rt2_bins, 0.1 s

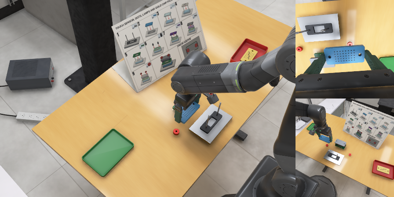R 460 -16 933, 0 0 -100, -2 100 0, 98. Base. Camera 133 565 1863, 40 -45 -80, -75 -66 0

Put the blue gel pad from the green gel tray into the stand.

0 117 110 128 128 128 128 38 128 128 128
